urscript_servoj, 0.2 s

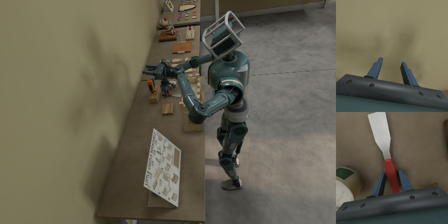R joints 52 34 -61 47 63 -73 20, 555 -362 16, 1 0 -100, 19 98 0, 37. L joints 120 56 -90 126 31 -58 80, 521 149 642, 97 -25 6, -25 -97 0, 50. Torso joints 497. Base. Camera 144 1301 1386, 19 -71 -68, -98 -10 -17
servoj([0.9155, 0.5932, -1.0594, 0.8168, 1.1053, -1.2773, 0.3431]) # right
rq_move(169) # right
servoj([2.1030, 0.9781, -1.5739, 2.1930, 0.5434, -1.0043, 1.4036]) # left
rq_move(139) # left
set_torso([0.497])
set_base([0.000, 0.000, 0.0000])

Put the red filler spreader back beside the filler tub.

servoj([0.9172, 0.5927, -1.0599, 0.8160, 1.1061, -1.2812, 0.3394]) # right
rq_move(139) # right
